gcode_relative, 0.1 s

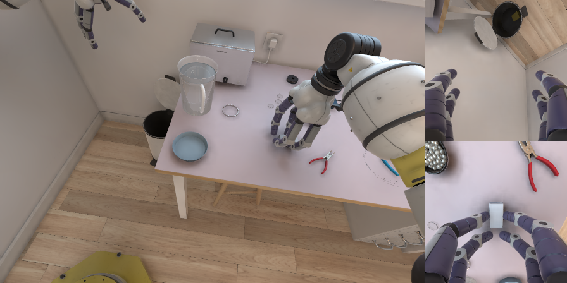R 746 -630 778, -2 10 -99, -98 -20 0, 31, tips 29 -27 235, 29 29 234, -29 21 233, -29 -21 233. L 1030 148 921, 43 7 -90, -70 65 -29, 202, tips 29 117 234, 29 -117 235, -29 -117 235, -29 117 234. Camera 246 -409 1333, 59 5 -81, 20 -97 9

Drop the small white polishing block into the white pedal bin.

T1 G91 G1 X0.5 Y0.1 Z0.7 A0.0 B0.0 C0.0 S14.9
T1 M100 (index) 0.0 -1.1 -0.7
T1 M100 (middle) 0.0 -1.4 -0.3
T1 M100 (ring) 0.0 1.7 -0.3
T2 G91 G1 X0.0 Y0.1 Z0.0
